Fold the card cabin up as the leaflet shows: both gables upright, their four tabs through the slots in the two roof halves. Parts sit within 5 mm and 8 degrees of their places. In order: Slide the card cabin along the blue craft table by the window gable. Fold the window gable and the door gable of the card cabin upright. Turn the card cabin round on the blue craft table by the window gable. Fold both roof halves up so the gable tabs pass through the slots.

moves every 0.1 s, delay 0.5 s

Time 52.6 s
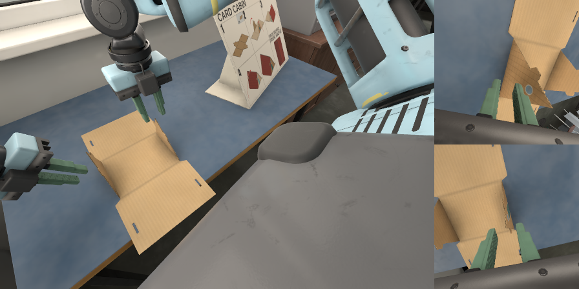C553 R464578331500600500577500564030e539507342 L425587299536588530567453557030e395547206

R500508500e499509503 L517500515489500513500
R501502501500500500470 L517507515490500512500
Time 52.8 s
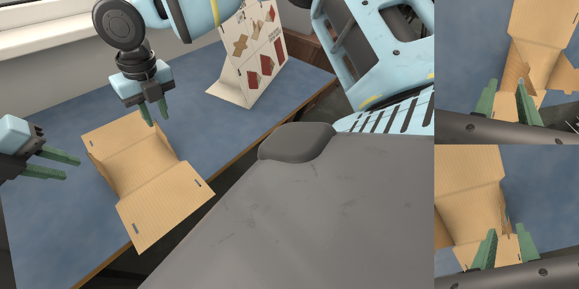C553 R465582331500600500577500564030e539509343 L424580299530592524570462560030e395542208

L511522510494501508500
L504535503
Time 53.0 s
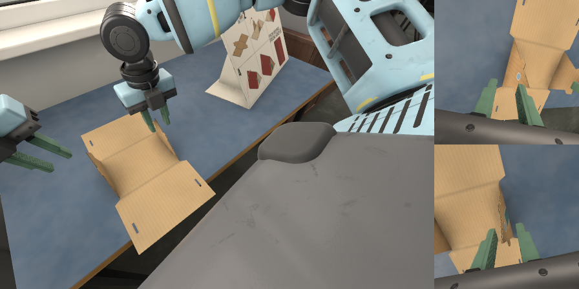C553 R465587331500600500577500564030e538512344 L425573300517597514574477563030e400532217

L500533500500500501500e499514502
L500524500e499508500
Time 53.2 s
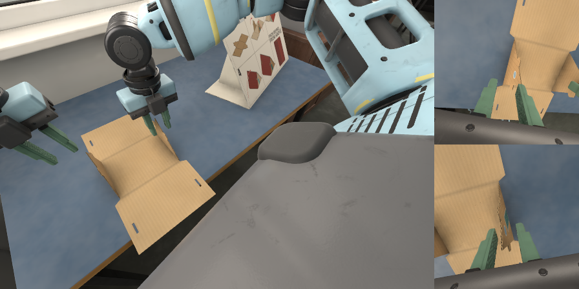C553 R465590331500600500577500564030e538515345 L429573303508600506576490564030e406528225

R500500500 L502512500500500500500
hold
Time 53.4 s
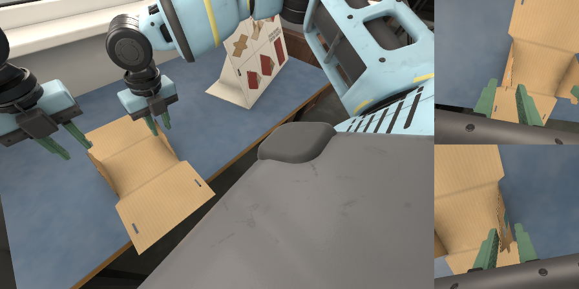C553 R465590331500600500577500564012e537515345 L432577305501600500577499564030e411529230

hold
hold
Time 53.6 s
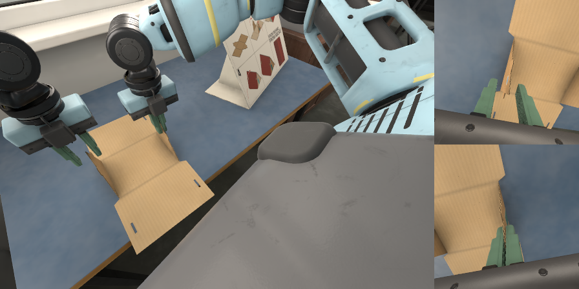C553 R465589332500600500577500564002e538515345 L432585305500600500577500564030e411532231

hold
R500500500500500500529
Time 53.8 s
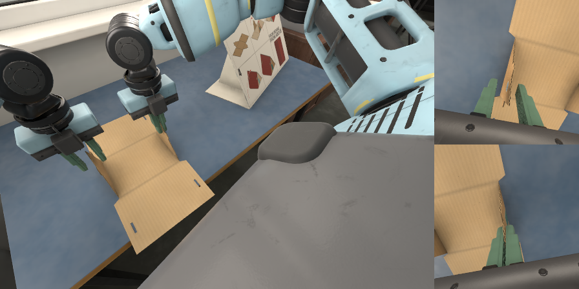C553 R465589331500600500577500564002e538515345 L432587305500600500577500564030e411532231

hold
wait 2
R500499500 L500500500500500500470
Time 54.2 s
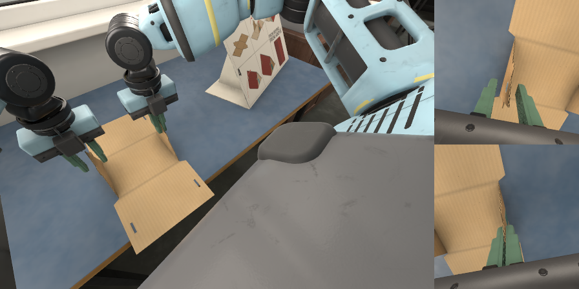C553 R465589331500600500577500564002e538515345 L432588305500600500577500564030e411533231

R500490500 L499500500500501500500
R500481500 L499500500500502500500
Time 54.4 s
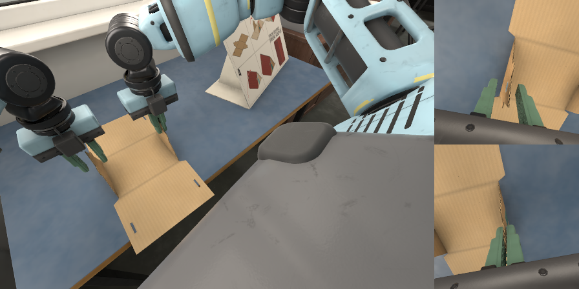C553 R465589331500600500577500564018e538515345 L432588305500600500577500564030e411533231

R500475500
R501474500
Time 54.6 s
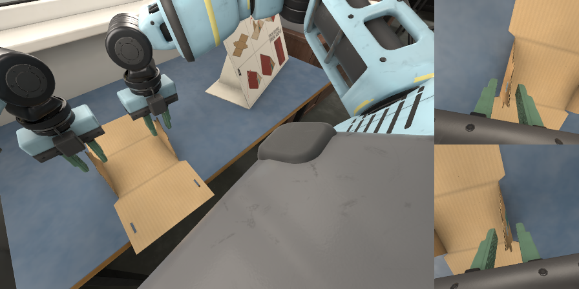C553 R465589331500600500577500564031e538515345 L432588305500600500577500564030e411533231

R500475500
R501479501500500500470
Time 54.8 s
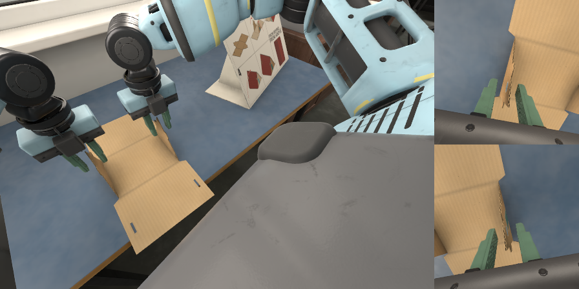C553 R465589331500600500577500564031e538514345 L432588305500600500577500564016e411533231

R508489506 L502500498500496500500
R516497512 L505500495500490500500
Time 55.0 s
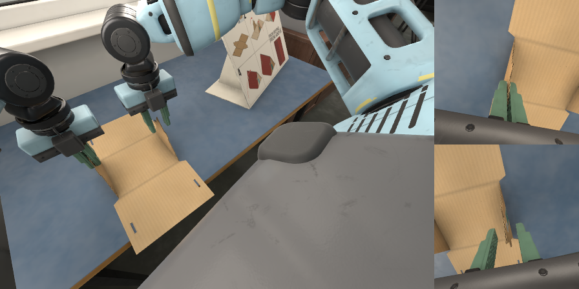C553 R465585331500600500577500564031e539513344 L432588305500600500577500563001e411533231

R525500518 L508500493500486500500
R530500523e531507506 L509500492500483500500
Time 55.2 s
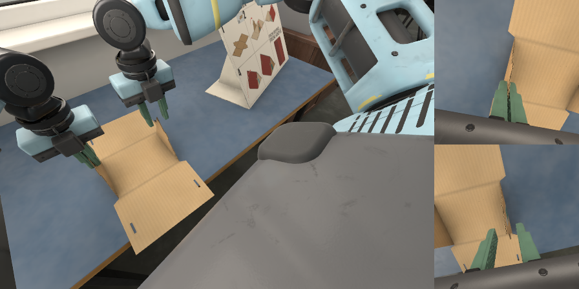C553 R465579331500600500577500564031e539510343 L432588305500600500578500563001e411533231

R531500524500501500500e533510506 L510500492500482500500
R531501524 L511500492500482500500
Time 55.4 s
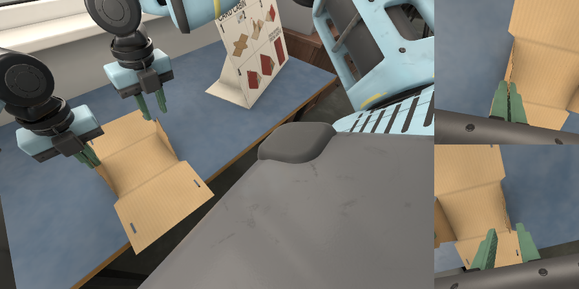C553 R465574332500600500577500564025e540508343 L432588305500600500578500563001e411533231

R532501524 L512500493500482500500
R530500523 L512500494500482500500
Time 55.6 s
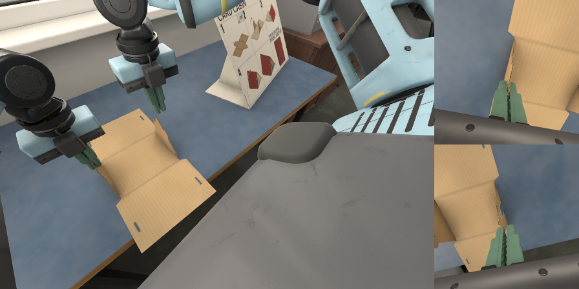C553 R468574334500600500577500564000e544508343 L433588304500600500573500568001e410533230

R524499519 L512500495500482500500
R518500514500501500500 L512500495500482500500e501496501
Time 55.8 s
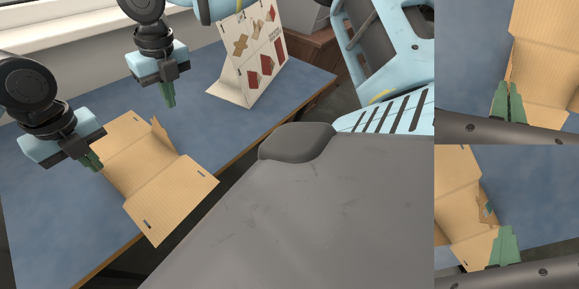C553 R475573339500600500577500564000e551510345 L435588302500600500564500577001e409533229

R509500507 L513500496500482500500e503494503
L513500498500482500500
